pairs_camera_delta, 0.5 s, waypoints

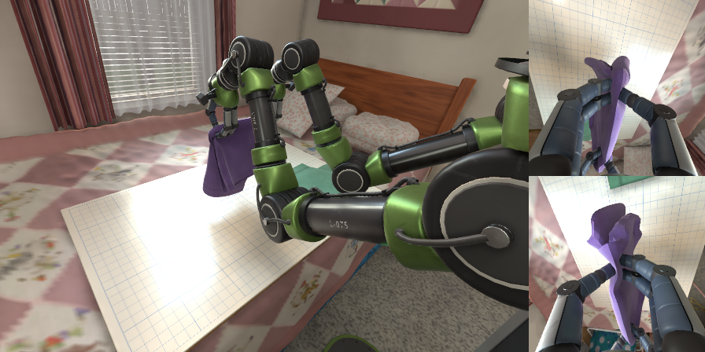R 1 -179 822, -22 75 62, 60 60 -52, 0, tips 0 -7 141, 12 9 144, -12 9 145. L -127 -125 714, -21 75 63, -73 -55 41, 0, tips 0 6 141, 12 -9 145, -12 -9 144. Base. Camera 614, 9 -84 -53

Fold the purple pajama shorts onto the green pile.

R: position x=+2 y=-1 z=+2 rotation rx=-0.2 ry=-0.1 rz=+0.2 thumb thumb_x=+0 thumb_y=+22 thumb_z=-14 index index_x=+0 index_y=-19 index_z=-9 middle middle_x=+0 middle_y=-20 middle_z=-10 | L: position x=+2 y=-1 z=+2 rotation rx=-0.3 ry=-0.1 rz=+0.0 grip=+1 thumb thumb_x=+0 thumb_y=-21 thumb_z=-13 index index_x=+0 index_y=+20 index_z=-10 middle middle_x=+0 middle_y=+20 middle_z=-10 | base forward=-2 left=-120 turn_left=+0.1
